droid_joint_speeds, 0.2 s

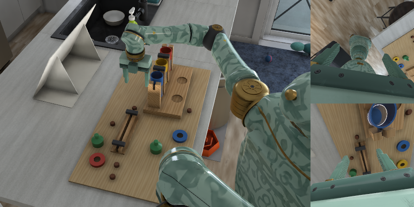R joints 93 106 -80 98 -131 122 -102, 273 -618 1102, -1 -1 -100, -79 62 0, 70. L joints 135 15 -101 81 -92 119 -156, 436 49 1298, 0 0 -100, 0 -100 0, 110. Torso joints 382. Base. Camera 599 312 1983, -28 -64 -71, -92 40 0

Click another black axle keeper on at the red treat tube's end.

[0.00, -0.27, -0.33, -0.05, 0.21, -0.48, 0.48, 0.36, 0.00, -0.02, -0.01, -0.04, 0.00, 0.01, -0.03, 0.00, -0.005, 0.000, 0.000, 0.00]
